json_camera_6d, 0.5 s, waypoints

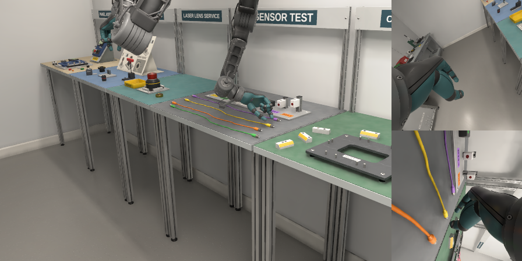R 297 -54 1582, 52 74 -42, 79 -24 56, 14, tips 15 26 125, 15 67 126, 6 44 75, -10 40 66. L -327 -335 1544, 6 94 34, 86 13 -50, 15, tips 15 -26 124, 15 -68 126, 6 -44 75, -10 -40 66. Base. Camera 539, -6 -94 -34
{"right": {"position": [0.297, -0.054, 1.582], "rotation": [-0.310, 0.628, 0.714, 0.793, -0.243, 0.558], "gripper": 0.014, "thumb": [0.015, 0.026, 0.125], "index": [0.015, 0.067, 0.126], "middle": [0.006, 0.044, 0.075], "ring": [-0.010, 0.040, 0.066]}, "left": {"position": [-0.327, -0.335, 1.544], "rotation": [0.508, -0.316, 0.801, 0.859, 0.125, -0.496], "gripper": 0.015, "thumb": [0.015, -0.026, 0.124], "index": [0.015, -0.068, 0.126], "middle": [0.006, -0.044, 0.075], "ring": [-0.010, -0.040, 0.066]}, "base": [0.000, 0.000, 0.000]}

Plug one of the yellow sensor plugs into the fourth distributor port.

{"right": {"position": [0.301, -0.028, 1.594], "rotation": [-0.312, 0.623, 0.718, 0.795, -0.243, 0.556], "gripper": 0.014, "thumb": [0.015, 0.026, 0.125], "index": [0.015, 0.068, 0.126], "middle": [0.006, 0.044, 0.075], "ring": [-0.010, 0.040, 0.065]}, "left": {"position": [-0.327, -0.335, 1.544], "rotation": [0.509, -0.317, 0.800, 0.859, 0.126, -0.496], "gripper": 0.015, "thumb": [0.015, -0.026, 0.125], "index": [0.015, -0.068, 0.126], "middle": [0.006, -0.044, 0.074], "ring": [-0.010, -0.040, 0.066]}, "base": [0.000, 0.000, 0.000]}
